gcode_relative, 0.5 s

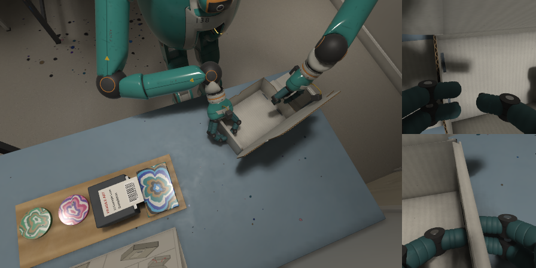R 509 -127 21, 71 -2 -70, -1 -100 2, 6, tips 0 -10 127, 12 13 130, -12 14 131. L 489 86 83, 1 -24 -97, 0 -97 24, 14, tips 0 16 129, 12 -16 131, -12 -15 131. Base. Camera 671 -354 742, -28 20 -94, 47 88 4

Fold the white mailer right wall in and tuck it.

T1 G91 G1 X-1.4 Y-0.9 Z-0.2 A-2.0 B3.1 C-2.0 S0.0
T1 M100 (thumb) 0.0 11.5 -7.8
T1 M100 (index) 0.0 -9.6 -4.9
T1 M100 (middle) 0.0 -8.3 -5.8
T2 G91 G1 X0.0 Y0.0 Z0.0 A0.0 B0.0 C0.0 S14.4
